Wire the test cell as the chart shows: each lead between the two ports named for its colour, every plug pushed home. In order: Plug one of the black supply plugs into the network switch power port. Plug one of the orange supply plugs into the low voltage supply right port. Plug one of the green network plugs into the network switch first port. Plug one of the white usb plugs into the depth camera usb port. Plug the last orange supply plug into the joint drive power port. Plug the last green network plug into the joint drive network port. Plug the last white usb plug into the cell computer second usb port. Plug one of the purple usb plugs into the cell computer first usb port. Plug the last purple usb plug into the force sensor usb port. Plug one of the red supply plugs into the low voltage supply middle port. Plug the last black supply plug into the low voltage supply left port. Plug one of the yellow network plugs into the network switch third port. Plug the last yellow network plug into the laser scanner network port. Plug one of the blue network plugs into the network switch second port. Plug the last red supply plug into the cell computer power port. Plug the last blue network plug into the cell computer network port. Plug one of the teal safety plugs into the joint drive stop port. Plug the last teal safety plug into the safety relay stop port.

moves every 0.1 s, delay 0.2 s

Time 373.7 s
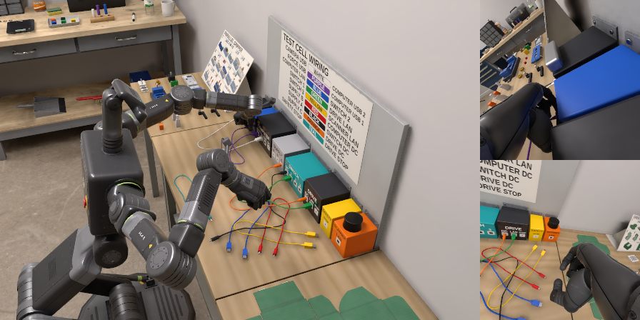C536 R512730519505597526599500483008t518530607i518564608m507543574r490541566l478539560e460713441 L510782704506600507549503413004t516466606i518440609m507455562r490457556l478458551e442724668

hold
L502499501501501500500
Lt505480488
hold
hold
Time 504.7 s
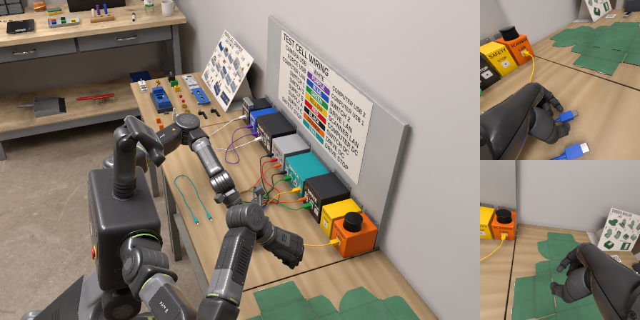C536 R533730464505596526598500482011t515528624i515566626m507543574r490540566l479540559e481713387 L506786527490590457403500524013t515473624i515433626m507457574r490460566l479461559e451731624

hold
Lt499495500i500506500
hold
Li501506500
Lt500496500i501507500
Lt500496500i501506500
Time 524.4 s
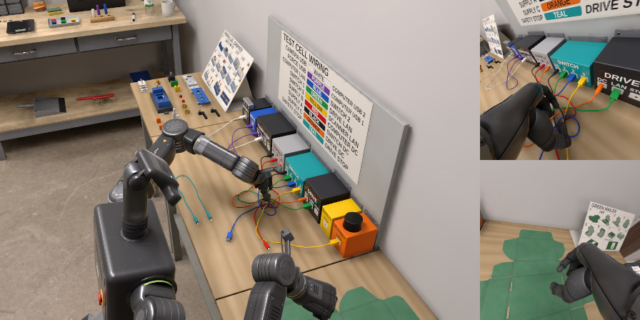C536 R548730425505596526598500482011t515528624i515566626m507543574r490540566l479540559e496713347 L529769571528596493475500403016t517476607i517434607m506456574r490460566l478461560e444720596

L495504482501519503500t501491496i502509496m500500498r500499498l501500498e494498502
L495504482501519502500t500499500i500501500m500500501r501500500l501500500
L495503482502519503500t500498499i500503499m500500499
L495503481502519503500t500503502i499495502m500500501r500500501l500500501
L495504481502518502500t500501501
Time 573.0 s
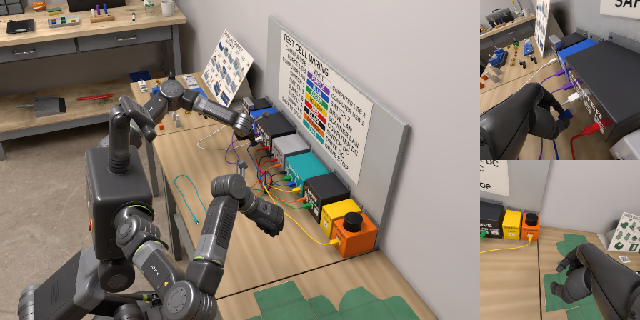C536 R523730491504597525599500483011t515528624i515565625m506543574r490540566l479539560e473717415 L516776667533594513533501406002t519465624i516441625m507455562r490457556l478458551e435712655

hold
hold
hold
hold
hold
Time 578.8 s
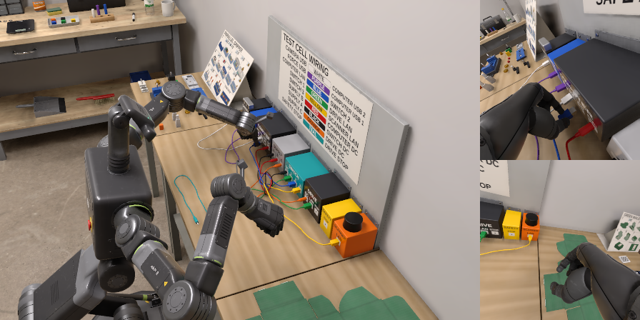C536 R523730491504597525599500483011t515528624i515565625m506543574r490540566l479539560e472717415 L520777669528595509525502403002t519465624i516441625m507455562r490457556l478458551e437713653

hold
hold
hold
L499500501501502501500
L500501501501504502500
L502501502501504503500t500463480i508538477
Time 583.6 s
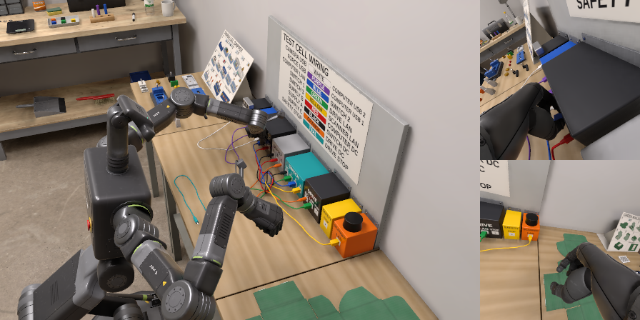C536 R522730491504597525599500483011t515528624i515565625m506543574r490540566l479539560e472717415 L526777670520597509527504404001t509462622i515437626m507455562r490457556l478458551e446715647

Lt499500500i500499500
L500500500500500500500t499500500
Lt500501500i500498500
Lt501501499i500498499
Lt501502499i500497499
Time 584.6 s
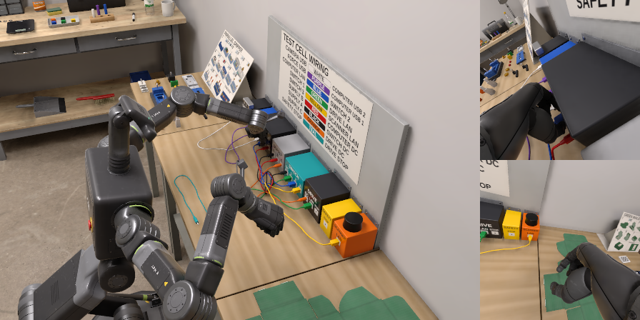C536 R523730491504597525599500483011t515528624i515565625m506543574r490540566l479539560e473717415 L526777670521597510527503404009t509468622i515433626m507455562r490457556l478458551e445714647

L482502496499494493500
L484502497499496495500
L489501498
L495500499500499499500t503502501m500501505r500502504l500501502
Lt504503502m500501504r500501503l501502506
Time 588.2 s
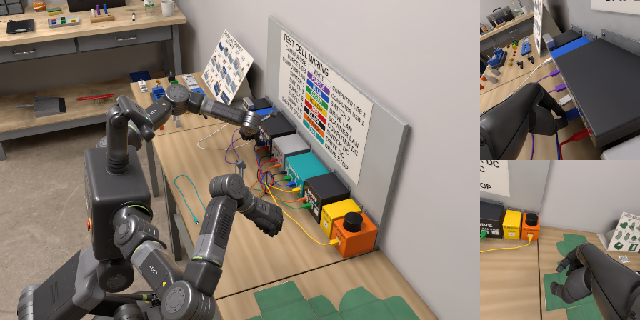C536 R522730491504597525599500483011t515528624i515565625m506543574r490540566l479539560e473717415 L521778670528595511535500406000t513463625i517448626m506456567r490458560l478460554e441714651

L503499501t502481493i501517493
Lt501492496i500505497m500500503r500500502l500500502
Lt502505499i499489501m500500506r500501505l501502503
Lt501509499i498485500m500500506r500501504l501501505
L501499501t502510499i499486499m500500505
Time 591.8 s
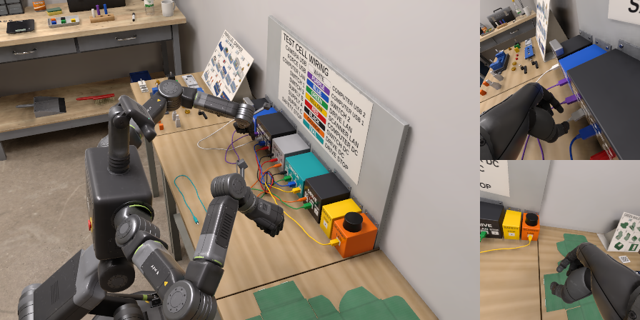C536 R523730491504597525599500483011t515528624i515565625m506543574r490540566l479539560e472717415 L515775677528595510535500406009t515471624i515436625m506456574r490460566l479461560e434713656

L500506501
hold
hold
hold
L499499500t500495500i500505500
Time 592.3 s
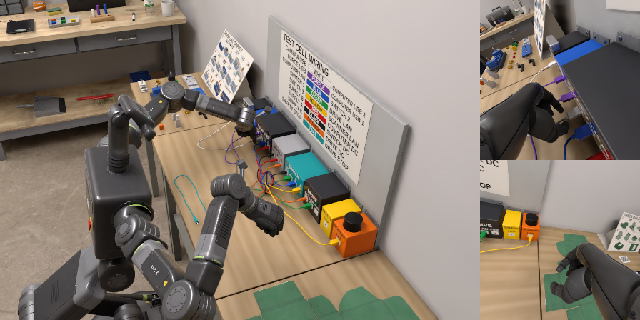C536 R523730491504597525599500483011t515528624i515565625m506543574r490540566l479539560e472717415 L516778678528595511535500406009t515471624i515436625m506456574r490460566l479461560e435714655

hold
Li500505500
Lt500496500i501505500
Lt500496500i501505500
Lt500496500i501506500
Lt500496500i500506500
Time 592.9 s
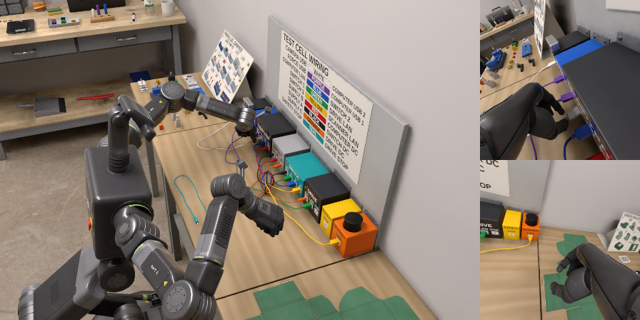C536 R523730491504597525599500483011t515528624i515565625m506543574r490540566l479539560e472717415 L516778678529595511535500406000t515465624i516443626m506456574r490460566l479461560e435714655

hold
L500499500t501492498i502509497m500500499r500500499l500500499
L502499500t501491497i502509497m500500497r500500498l500500498
L504499500t501490497i501508497r500500497l501500497
L506499501t501490498i501506498m500500497
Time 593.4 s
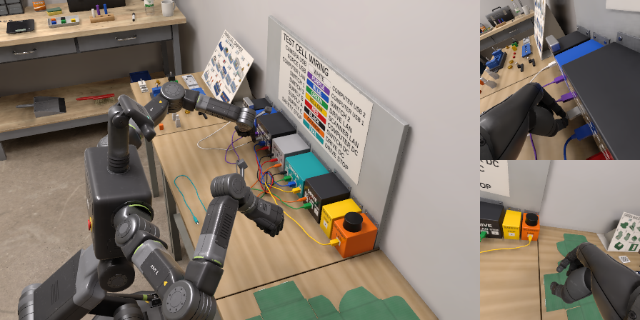C536 R523730491504597525599500483011t515528624i515565625m506543574r490540566l479539560e472717415 L516778678528595511535500406000t515462625i517452625m506456574r490460566l478461559e435714655

L507499502t502489497m500500498r500499498l500499498
L507499502t502487497i501508497m500500498r500499498
L507499502t501496499i499499500m500500499
L507499503t501495499i500501500m500500501r500500501l501500501
Lt502497499i500499500m500500503r500500502l501501502
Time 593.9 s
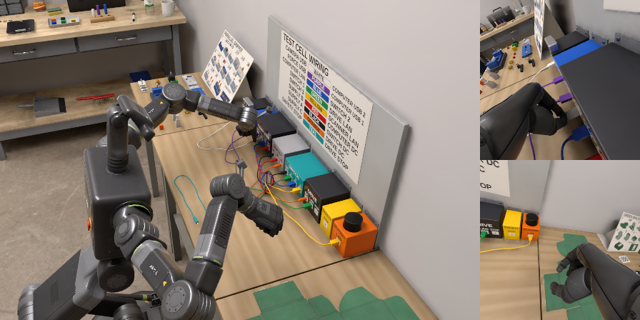C536 R522730491504597525599500483011t515528624i515565625m506543574r490540566l479539560e473716415 L517778678527596511536500407000t513461625i517451625m506456570r490459562l478460556e437715654

Lt502494499i500502500r500500503
Lt503481494i503515494m500500499r500500499l500500499
Lt502485495i502514495m500500497r500500497l500500497
Lt502490497i501508497
Lt502498499i500499500l500499499
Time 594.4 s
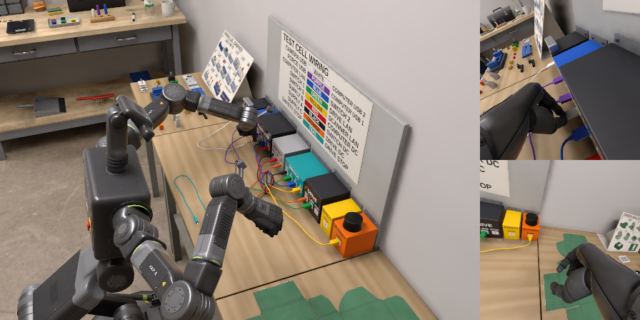C536 R522730491504597525599500483011t515528624i515565625m506543574r490540566l479539560e472716415 L517778678527596511536500407000t513459625i517450625m506456571r490460563l479461557e437715654

L505500501m500500502r500500502l500500502
L503499501t502497499m500500503l500500502
L501499501500500499500t502499500i500497501
L498499500500500500500t502504500i499491501m500500502r500500502l500500502
L497499500t501507499i498486501m500500502
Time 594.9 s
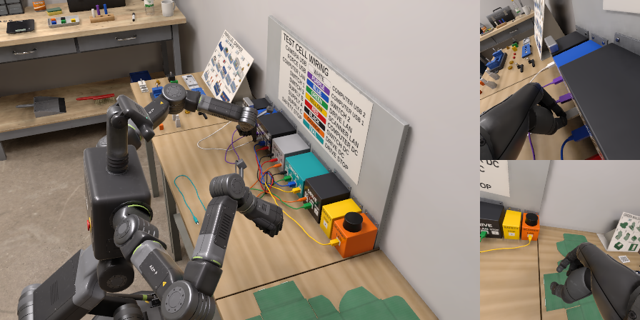C536 R522730491504597525599500483011t515528624i515565625m506543574r490540566l479539560e472716415 L517778678527596511536500407000t513461625i517450625m506456572r491460563l479461557e437715654

L496500500500500500500t501507499i498485501m500500502r500500502
L496500499i498487499l500500501
R498498500 L496499499i500497498
L497498499i500502499
L497498500
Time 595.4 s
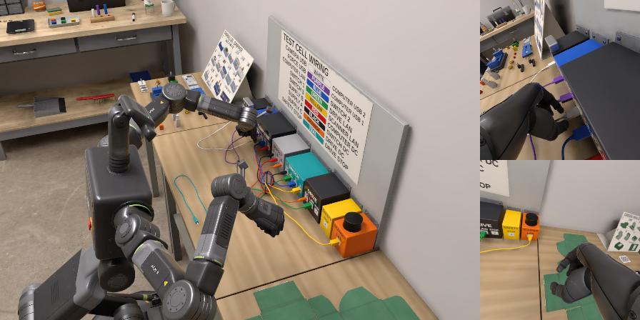C536 R523730491504597525599500483011t515528624i515565625m506543574r490540566l479539560e472717415 L516778678527596511536500407008t515468624i515434626m506456574r491460565l478461559e435714655

hold
L499499500i500501500
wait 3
L498496499t500504500i500497500
L496492499
L493486498t500503500
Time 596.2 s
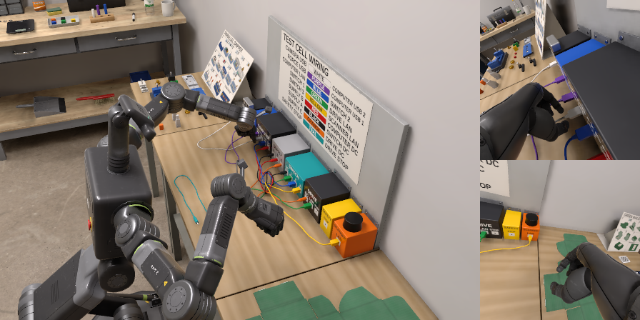C536 R523730491504597525599500483011t515528624i515565625m506543574r490540566l479539560e472716415 L516778678527596511536500407007t515469624i515437625m506456574r491460566l478461559e435714655

L489483497
L481481494e485486506
L474480492
L468479490
L468480489
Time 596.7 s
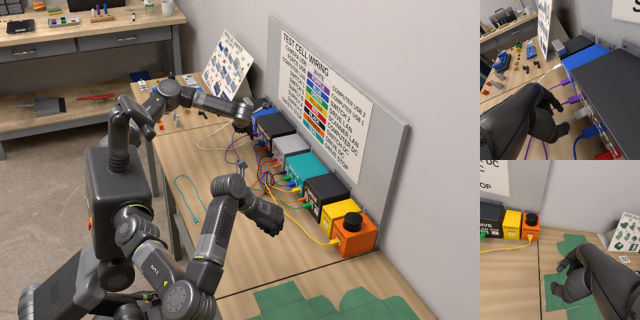C536 R523730491504597525599500483011t515528624i515565625m506543574r490540566l479539560e473717415 L510771676527596511536500407012t515472624i515435625m506456574r491460566l478461559e428709658

L474485491
L482490493
L491494497
L496497499
hold
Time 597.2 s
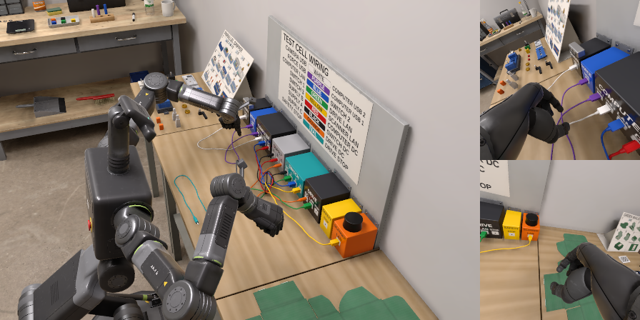C536 R523730491504597525599500483011t515528624i515565625m506543574r490540566l479539560e473717415 L498764672528596511536500407012t515472624i515435625m506456574r491460566l478461559e419707661

hold
L504501501500500499500t500499500
L510504503500500498500
L519509506501500496500e515503495
L525512509502500495500e518503493
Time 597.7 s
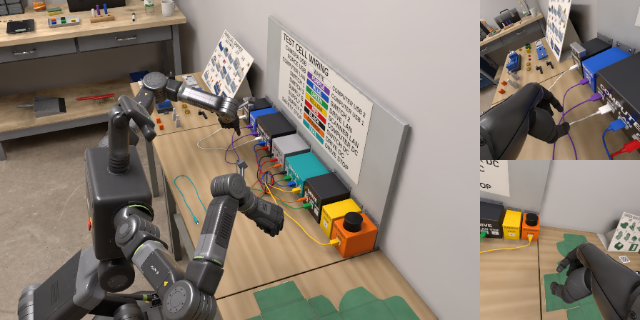C536 R523730491504597525599500483011t515528624i515565625m506543574r490540566l479539560e473717415 L500764672528595511536500407011t515472624i515435625m506456574r491460566l478461559e420707661

L528513510502500494500
L528513510502501494500
L527512509502501494500
L523512508502501495500
L516511506
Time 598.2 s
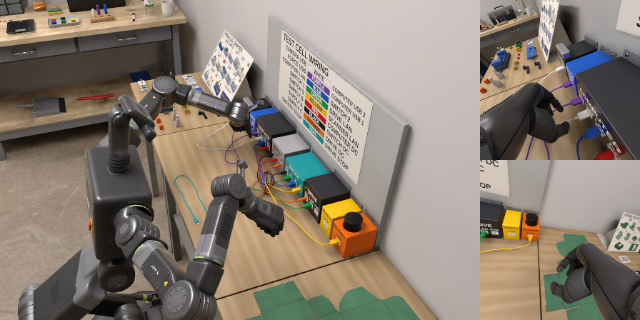C536 R523730491504597525599500483011t515528624i515565625m506543574r490540566l479539560e473717415 L514771677536592513535499406011t515471624i515435625m506456574r491460566l478461559e429711658

L509511503501500498500
L504510502
L502510502
L502508501
L501506500
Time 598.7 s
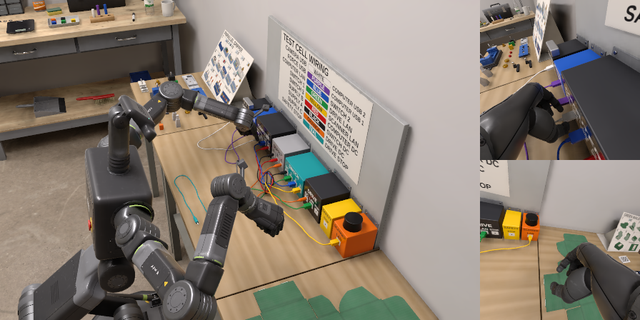C536 R523730491504597525599500483011t515528624i515565625m506543574r490540566l479539560e473717415 L519777679539591514535500406011t515471624i515435625m506456574r491460566l478461559e433715656

hold
hold
hold
Lt500496500i500504500
hold
Lt500496500i500505500
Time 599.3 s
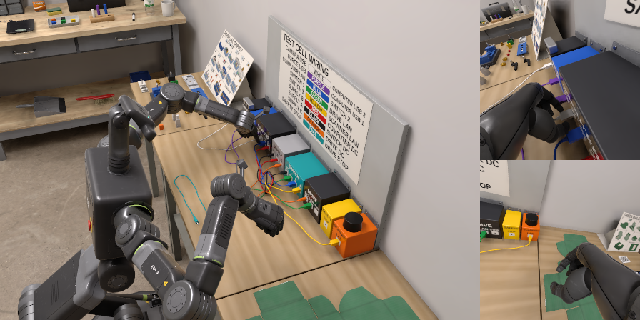C536 R523730491504597525599500483011t515528624i515565625m506543574r490540566l479539560e473717415 L520779679539591514535500406010t515471624i515435625m506456574r491460566l478461559e434716656

Lt500496500i499500500
Lt500496500i500499500
Lt500500499i500502500
Lt502486495i503518494m500500498r500500499l501500499
Lt503472487i506532486m500500497r500500497l501500497
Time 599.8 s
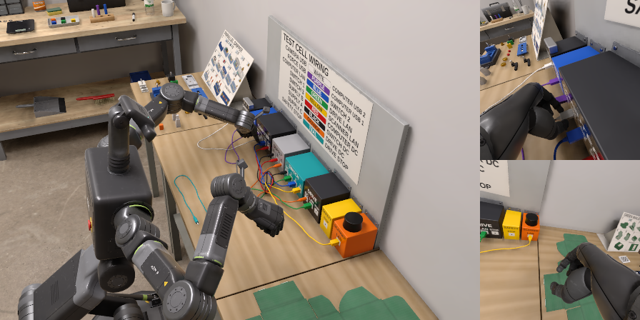C536 R523730491504597525599500483011t515528624i515565625m506543574r490540566l479539560e473717415 L520779679539591514535500406005t515466624i515437626m506456574r491460566l478461559e434715656

Lt505462480i508538478m500500497
Lm500500497r500500497
Lm500500497r499500497l500500498
Lm500500497l501499498
Li508537478m500500497r500500497l501499498
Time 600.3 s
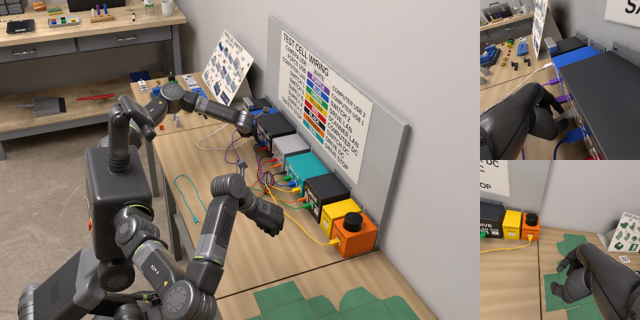C536 R523730491504597525599500483011t515528624i515565625m506543574r490540566l479539560e473717415 L520779679539591515535500406001t515464623i516440625m507456570r490460562l479461556e434716656

Lm500500497r500499497l500499498
hold
L500499500m500500497r500499498l500500498
L501499500
L503499499500499500500m500500497r500499498l500499498
L505499498500497500500
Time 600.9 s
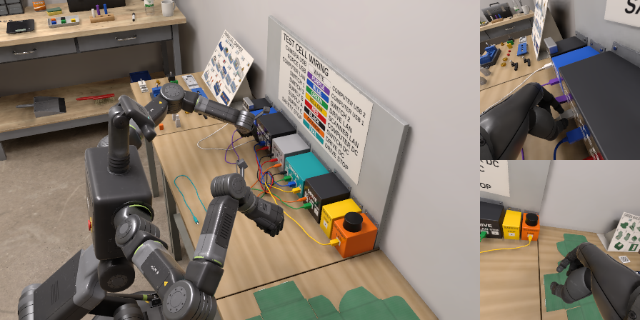C536 R523730491504597525599500483011t515528624i515565625m506543574r490540566l479539560e473717415 L520779679539591515535500406001t515464623i516440625m507456565r490459558l479460552e434716656

L508500498500497499500
L509500497500498499500t507464481m500499499r499499499
L510499497500499499500
L509499498500499499500
L508500498
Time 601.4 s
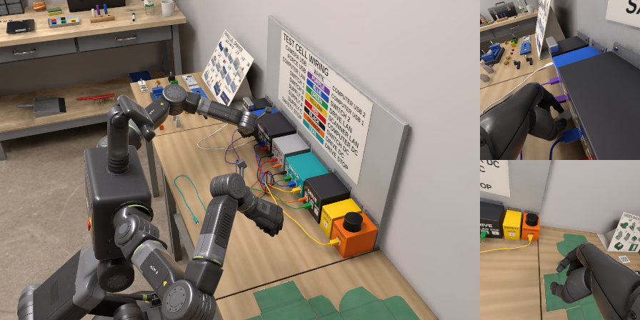C536 R522729491504597525599500483011t515528624i515565625m506543574r490540566l479539560e473717415 L521779679538591517540500408001t512462623i515439625m507455562r490458556l478458551e437716654

L507501498t511467483i509540477
hold
hold
L505501499499502499500
L504500500499504499500e499495500
L501500500500505500500e496495502
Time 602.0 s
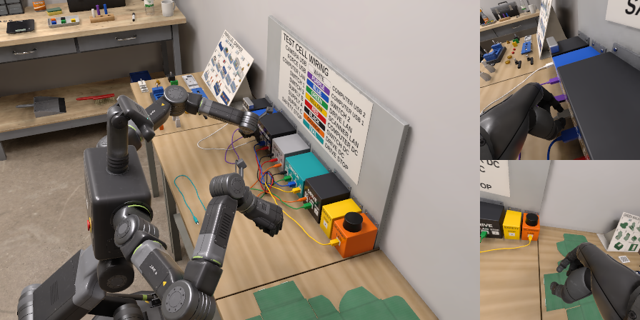C536 R522729491504597525599500483011t515528624i515565625m506543574r490540566l479539560e473717415 L522779678538591517541500409000t511461622i515437626m507455562r490457556l478458551e438717653

L499499500500505500500
L498500500
L498500499
L498500499
L498499499500501500500
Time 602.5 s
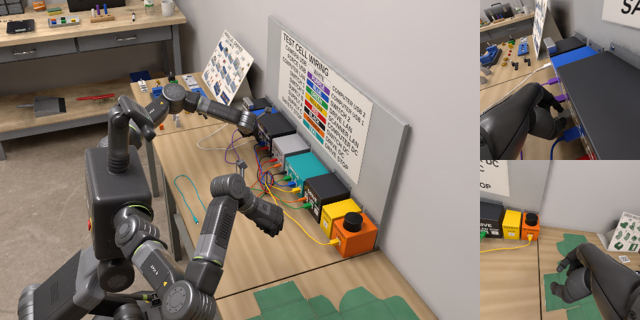C536 R523730491504597525599500483011t515528624i515565625m506543574r490540566l479539560e473717415 L521779678539591515536500407001t514462623i515438626m507455562r490457556l478458551e436715655

hold
hold
L499500500
L500499500
hold
L501499500t506474488i506532485
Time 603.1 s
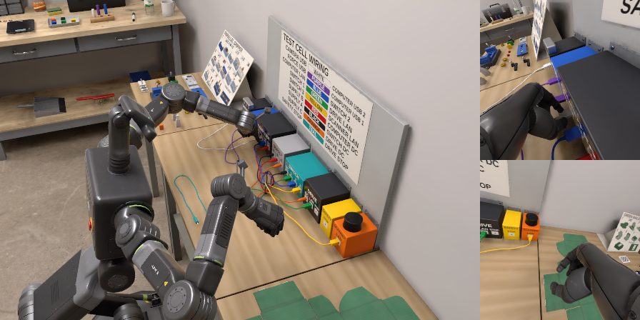C536 R523730491504597525599500483011t515528624i515565625m506543574r490540566l479539560e473717415 L521779678539591515535500406001t515462623i515438625m507455562r490457556l478458551e435715655

Lt502491497i502512496
Lt500501500i500499500
Li499499500
Lt501501500i500498500
Lt501502500i500499500
Lt501504500i500497500
hold
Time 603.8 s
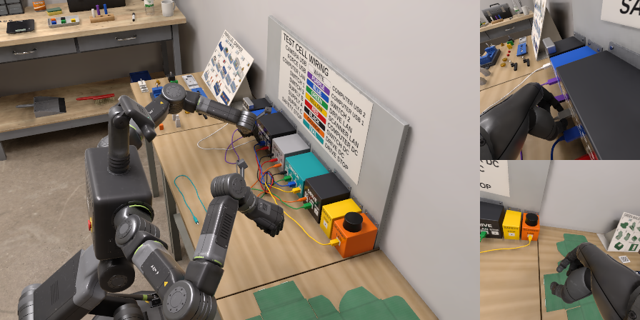C536 R523730491504597525599500483011t515528624i515565625m506543574r490540566l479539560e473717415 L521779678539591515535500406005t514465623i515435626m507455562r490457556l478458551e436715655

hold
Lt500503500i500501499m500501504r500502502l500501501
Lt500504501
L497496500t500504501i500501500r500501502l500500501
L496492499t500504501l501500501
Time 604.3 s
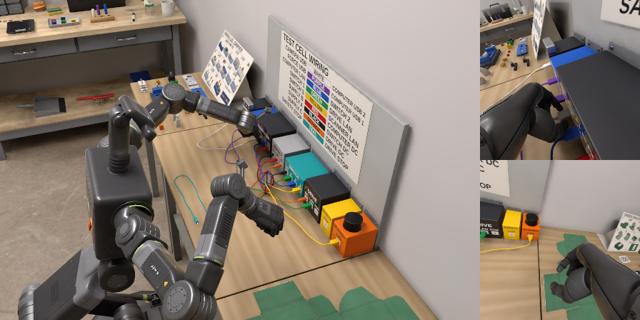C536 R523730491504597525599500483011t515528624i515565625m506543574r490540566l479539560e473717415 L521779678539591515535500406008t515468623i515433625m507456564r490459557l478459551e436715655

L492487497r500499501l501500501
L488483496t500501500i500501500m500500502r500500502l501501502
L481480494r500502503l500501504
L474479491r501502504
Re500499500 L469480489m499500502l500500503e474487510
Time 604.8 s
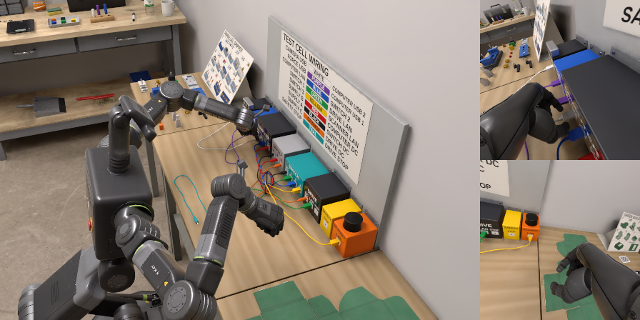C536 R523730491504597525599500483011t515528624i515565625m506543574r490540566l479539560e473717415 L518774677539591515535500406012t515472624i515434626m507456567r490459559l478460554e431712657

L468481489499499500500r500500502e474488509
L474484491t500500501m500500502r500500502l500500502
L481490494m500500502r499499503l501501503
L490494497m500500502r500500502l501501502
Lm500500502r500499502
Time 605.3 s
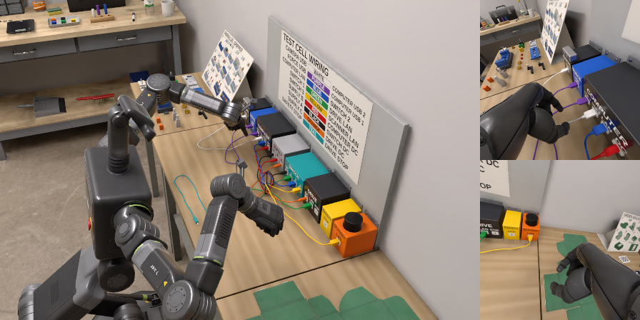C536 R522730491504597525599500483011t515528624i515565625m506543574r490540566l479539560e473717415 L505765672539591515536500407012t515472624i515434626m506456570r490461564l478460558e420707661

Lm500500502
Lm500500502
Lm500500502
Rt500499501i500502501 Lm500500502
Rt500491502i499512502
Rt500477502i499526501
Rt500466499i500533498
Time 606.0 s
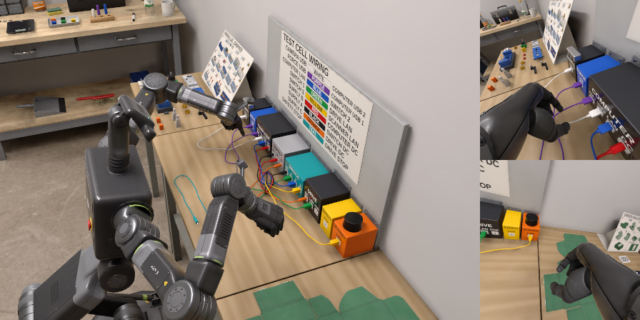C536 R523730491504597525599500483013t515527625i515567626m506543574r490540566l479539560e473717415 L503764672539591514536500407011t515472625i515434626m506457574r490460566l479461559e419707662

Rt500469497i501528496
hold
hold
hold
hold
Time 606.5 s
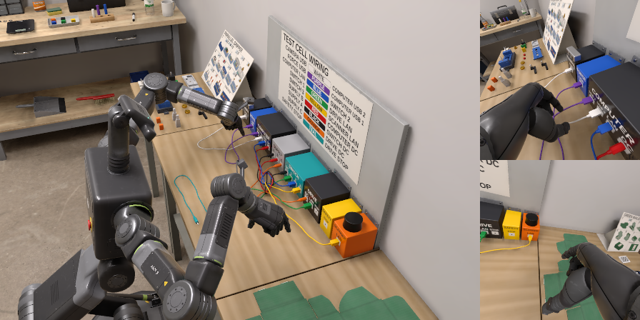C536 R523730491504597525599500483070t515489624i515605624m506544574r490540566l479539560e473717415 L503764672539591514536500407011t515472625i515434626m506457574r490460566l479461559e419707661

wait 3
R496501504500504500500t500502501i499492502 L495495497500504500500
R493504509500508500500t500507501i499486502 L491491493500508501500
R488508516499513500500t500511501i500484497 L484484488500513502500
R485510521499517500500t500513501i500488494 L479480484499516503500
R484511524499520500500i500490487 L476477482499519503500
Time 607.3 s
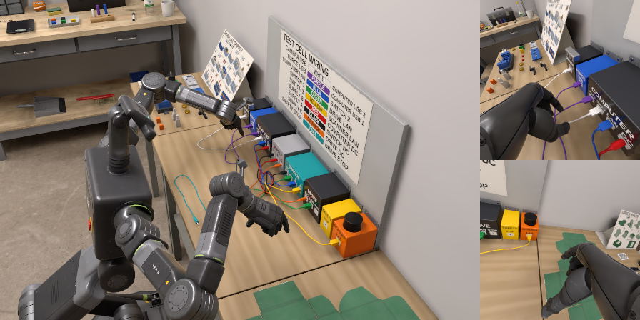C536 R521731493506597525597500476062t515492624i515595626m506544574r490540566l479539560e475714418 L501762670539591512529500404011t515472625i515434626m506457574r490460566l479461559e414707663

R483512524499521500500i501489486e525472531 L476478482499519503500e465497506
R483512524499521500500t500501497i501490489e522466536 L476478482500520503500
R484512524499521501500t501505493i502490495e517460539 L476477481500520503500
R484511524499521501500t500510486i501491499e513457543 L476476481500520503500
R484512523499521501500t501511484i501495500e508456547 L477476481500519503500
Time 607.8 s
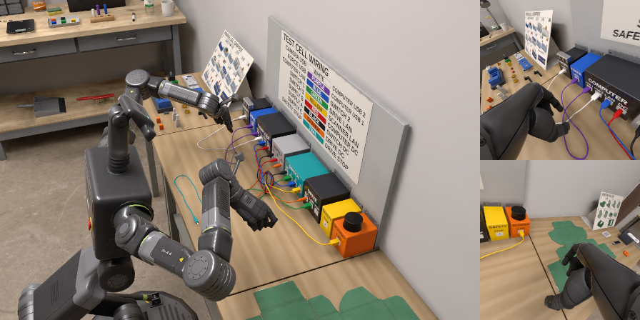C536 R514737505513597520584500445040t515504624i516575608m506544574r490540566l479539560e486700433 L490752661536593499498500400011t515472625i515434626m506457574r490460566l479461559e397706666

R484512523499521501500t501510488i501495500e504457549 L477477481500519503500
R484512523500521501500t501509494i501496500e500460552 L477477480501520503500
R484512523500521501500t501510498e498466552 L477477481501520503500
R484512523500521501500t501508500i500499500e501476552 L477476480501520503500
R485512523500521502500t500503499i501494498m500500499r500500499l500501499e505487550 L477477480501519503500
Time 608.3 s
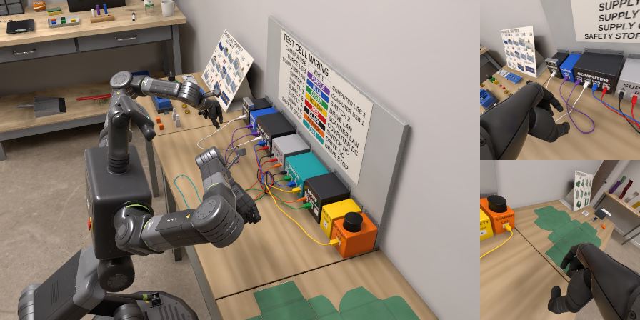C536 R506744516517598513559500419019t517520607i518566608m506544574r490540566l479539560e488680458 L478741651529595489465500406011t515472625i515434626m506457574r490460566l479461559e384709667

R485512523500521502500t500498500i500499500m500500501r500500501l501500500 L478478480502519503500e487510501
R485513522500520502500t500502500m500500501r500500501 L483482484501515502500
R485513522500520501500m500500501r500500501 L488487488501511502500
R485512522500520501500t500504500 L494492493500506501500
R485512522500521501500t501507497i501493497m500500498r500500498l500501499 L497496496
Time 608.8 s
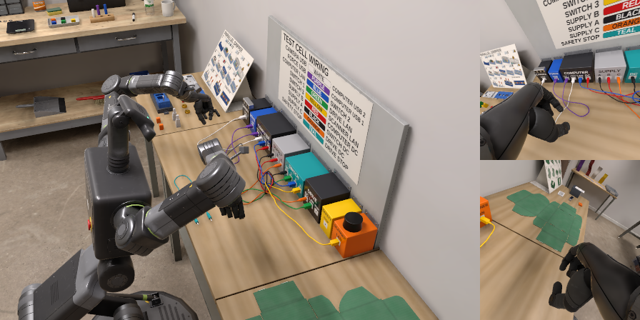C536 R499750528518598505527500404013t517526607i518564608m506543575r490540566l479539560e490676481 L468731643521596484439500421011t515472625i515434626m506457574r490460566l479461559e378713667

R485513523501521502500t500501500i499500500m500500499r500500499l500501500
R485513523501521502500i499502500
R485512522501520502500t500498501m500500501r500500501e499507531 L500499499
R485512522500520501500l500499500e503512528
R485512522501520501500
